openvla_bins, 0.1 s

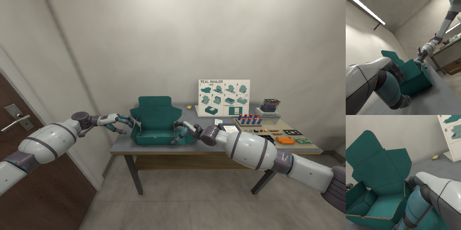R 0 122 752, -85 43 30, 0 -57 82, 119, tips 22 -17 149, 30 139 148, 6 138 151. L -289 87 733, 67 53 52, -72 64 26, 49, tips 21 -23 153, 30 -91 154, 6 -94 155. Base. Head 0 34. Camera 559, 0 -83 -56

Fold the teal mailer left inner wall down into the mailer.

128 128 128 128 128 128 255 128 128 128 128 128 128 128 128 128 143 126 127 127 126 131 108 128 128 128 128 128 128 128 128 128 128 128 128 128 128
